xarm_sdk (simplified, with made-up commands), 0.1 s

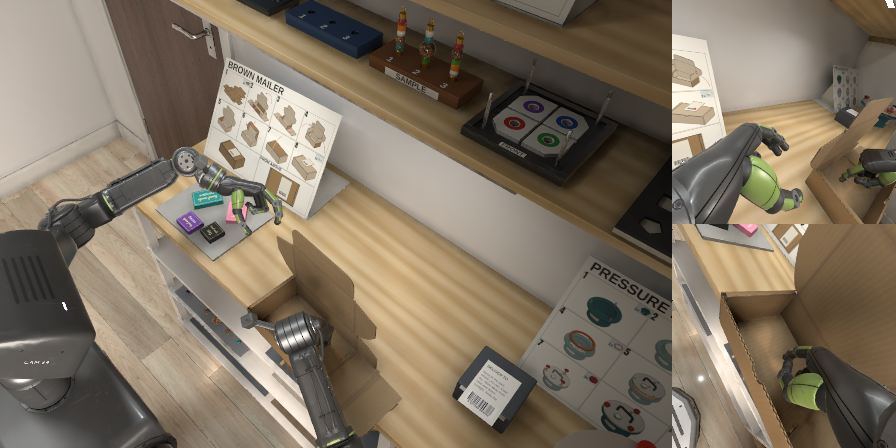R 418 -47 823, -16 -8 -98, 87 45 -18, 0, tips 32 78 94, 29 110 121, 5 40 64, -10 37 59, -22 37 55. L 534 209 950, -24 -74 -63, -95 33 -3, 57, tips 15 -10 124, 23 -82 125, 6 -83 125, -10 -40 66, -22 -39 60. Base. Camera 73 -474 1876, 47 46 -75, 70 -72 0
right.set_servo_cartesian([417.6, -47.0, 822.8, -169.6, -0.3, 117.4])
right.set_gripper_position(0)
right.move_thumb(32.4, 77.7, 94.5)
right.move_index(28.8, 110.1, 121.3)
right.move_middle(5.2, 40.3, 64.1)
right.move_ring(-9.9, 37.1, 59.1)
right.move_little(-22.2, 37.5, 54.6)
left.set_servo_cartesian([533.6, 208.7, 950.0, -177.6, -50.9, -110.9])
left.set_gripper_position(505)
left.move_thumb(15.4, -10.4, 124.5)
left.move_index(23.4, -82.2, 125.2)
left.move_middle(6.0, -82.6, 125.5)
left.move_ring(-9.8, -40.2, 66.1)
left.move_little(-21.5, -39.2, 60.1)
base.move(0.0, 0.0, 0.0)

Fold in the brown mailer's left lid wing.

right.set_servo_cartesian([412.6, -51.4, 812.2, -166.3, 0.2, 117.4])
right.move_thumb(32.3, 77.6, 94.5)
right.move_index(26.9, 95.8, 125.2)
right.move_middle(5.1, 40.4, 64.0)
right.move_ring(-9.9, 37.1, 59.0)
right.move_little(-21.8, 37.4, 55.3)
left.set_servo_cartesian([558.6, 198.1, 947.9, -173.5, -56.1, -107.7])
left.set_gripper_position(443)
left.move_thumb(15.4, -14.4, 124.5)
left.move_index(23.4, -78.2, 125.2)
left.move_middle(6.0, -78.6, 125.5)
left.move_little(-21.3, -39.2, 60.2)
